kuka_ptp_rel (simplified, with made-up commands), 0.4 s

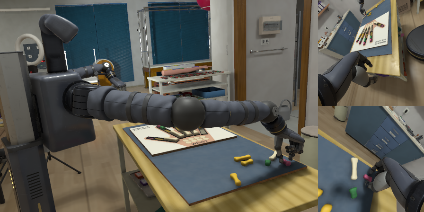R joints 79 67 -89 60 80 -44 18, 620 -599 34, 0 0 -100, 94 -34 0, 14, tips 15 26 124, 16 68 126, 6 43 74, -10 40 66, -22 39 59. L joints 98 70 -92 76 126 -83 -70, 520 410 162, 0 0 -100, -24 97 0, 20, tips 15 -23 125, 15 -71 126, 7 -44 74, -10 -41 66, -21 -39 60. Torso joints 548. Base. Camera -249 -1002 463, 59 77 -23, 78 -62 -8

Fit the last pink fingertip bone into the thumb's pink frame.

R: PTP_REL {A1 -0.67, A2 -0.52, A3 -0.14, A4 -0.63, A5 -0.36, A6 0.48, A7 0.45}
R: GRIP(4.4)
R: SET_thumb({thumb_x -0.8, thumb_y 4.6, thumb_z 0.0})
R: SET_index({index_x 0.1, index_y -6.8, index_z 0.2})
L: GRIP(19.6)
